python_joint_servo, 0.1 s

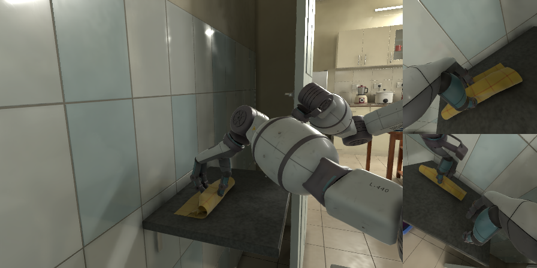R joints 84 29 -57 115 33 -96 58, 715 -5 92, 1 0 -100, 100 9 1, 41, tips 21 27 154, 33 89 155, 9 88 154. L joints 80 36 -47 93 33 -77 41, 882 199 46, 6 1 -100, -100 -3 -6, 31, tips 21 -27 154, 34 -79 156, 9 -79 155. Torso joints 430. Base. Camera 569 885 356, 44 -88 -17, -90 -44 -4
right.servo_j([1.466, 0.503, -0.999, 2.002, 0.574, -1.682, 1.009])
right.gripper.move(0.041)
right.move_thumb(0.021, 0.027, 0.154)
right.move_index(0.033, 0.089, 0.155)
right.move_middle(0.009, 0.088, 0.154)
left.servo_j([1.401, 0.625, -0.823, 1.619, 0.571, -1.340, 0.718])
left.gripper.move(0.031)
left.move_thumb(0.021, -0.027, 0.154)
left.move_index(0.034, -0.079, 0.156)
left.move_middle(0.009, -0.079, 0.155)
torso.move(0.430)
base.move(0.000, 0.000, 0.000)

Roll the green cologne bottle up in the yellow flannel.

right.servo_j([1.466, 0.503, -0.999, 2.001, 0.575, -1.680, 1.008])
right.move_thumb(0.021, 0.028, 0.154)
right.move_middle(0.009, 0.089, 0.154)
left.servo_j([1.429, 0.604, -0.824, 1.568, 0.626, -1.386, 0.684])
left.gripper.move(0.017)
left.move_thumb(0.023, -0.051, 0.148)
left.move_index(0.032, -0.068, 0.152)
left.move_middle(0.008, -0.070, 0.151)
